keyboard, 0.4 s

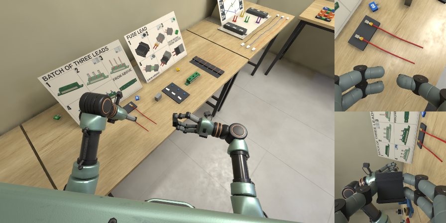R 42 550 338, -95 3 30, 2 100 -4, 33, tips 0 -25 145, 12 26 146, -12 25 146. L -185 587 373, 13 92 38, 96 -1 -30, 16, tips 0 17 130, 12 -16 131, -12 -16 131. Base. Camera 725, 0 82 57, 100 0 0

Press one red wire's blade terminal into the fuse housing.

R> a1 w2 x15 L> a3 f20 w34 k2 q20 l6 x1
